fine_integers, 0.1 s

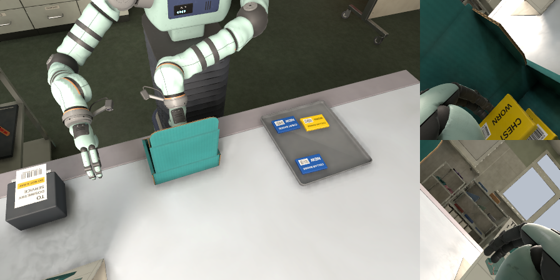R 610 -413 949, 53 0 -85, 85 0 53, 43, tips 13 12 104, 18 67 105, 3 68 105. L 536 -191 866, 0 0 -100, -100 0 0, 51, tips 13 -8 104, 18 -71 106, 4 -72 105. Base. Camera 1017 -295 1541, -55 23 -81, 35 94 3
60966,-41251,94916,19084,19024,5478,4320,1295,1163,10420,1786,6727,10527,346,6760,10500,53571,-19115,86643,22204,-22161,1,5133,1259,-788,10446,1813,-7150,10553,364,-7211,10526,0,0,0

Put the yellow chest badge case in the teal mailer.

60978,-41272,94888,19062,19050,5473,4343,1307,1134,10422,1785,6772,10527,347,6771,10499,53668,-19016,86460,22214,-22163,34,3668,1347,-2230,10321,1782,-6225,10521,364,-6745,10485,0,-10,0
